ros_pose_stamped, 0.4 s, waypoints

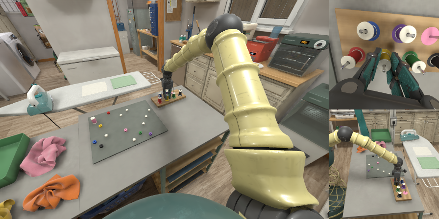R 900 -359 63, 0 0 -100, -5 -100 0, 23. Base. Camera 129 -32 626, 71 -28 -65, -37 -93 0
pose: {position: {x: 0.8999, y: -0.3587, z: 0.0628}, orientation: {x: 1.000, y: -0.026, z: 0.001, w: 0.002}}
gripper: {position: 0.0235}
base: {forward: 0.0000, left: 0.0000, turn_left: 0.000}

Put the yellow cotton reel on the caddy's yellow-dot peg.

pose: {position: {x: 0.9001, y: -0.3591, z: 0.0593}, orientation: {x: 1.000, y: -0.023, z: 0.003, w: 0.002}}
gripper: {position: 0.0013}
